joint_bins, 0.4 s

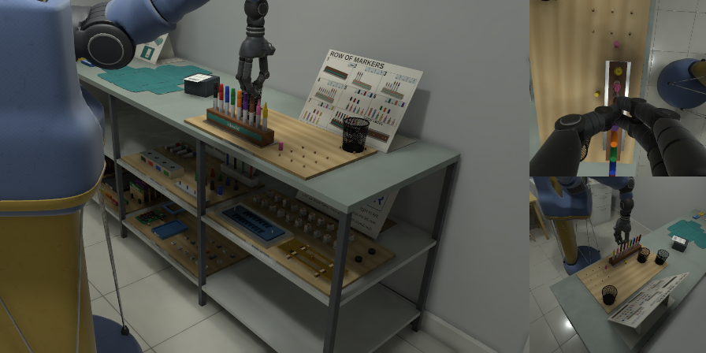R joints 18 125 -30 130 -63 20 -6, 396 -638 990, 0 0 -100, -59 81 0, 0, tips 0 -5 175, 15 6 177, -15 6 177. Torso joints 610. Base. Camera -1261 -479 1462, 90 -11 -43, -11 -99 4

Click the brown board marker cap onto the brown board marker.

126 124 125 128 130 123 128 0 128 133 125 128 124 125 128 124 125 128 128 128 128
